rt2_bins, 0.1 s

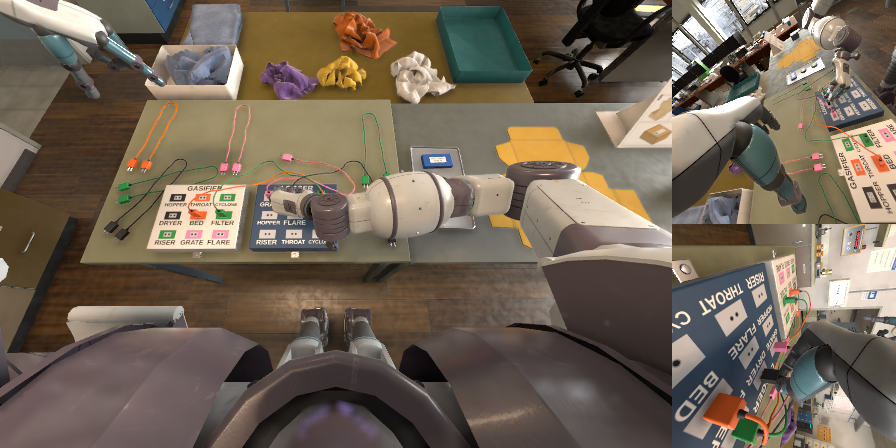R 435 130 91, 77 2 -64, -2 100 1, 0, tips 21 46 153, 24 72 155, 8 54 93. L 558 468 348, 0 0 -100, -26 97 0, 85, tips 22 14 152, 22 -129 153, 8 -54 93. Base. Head 0 69. Camera 89 0 698, 37 0 -93, 0 -100 0

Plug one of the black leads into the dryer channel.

0 128 127 126 128 128 128 255 128 129 128 128 128 128 128 128 128 128 128 128 128 128 128 72 128 128 128 128 128 128 128 128 128 128 128 128 128 128
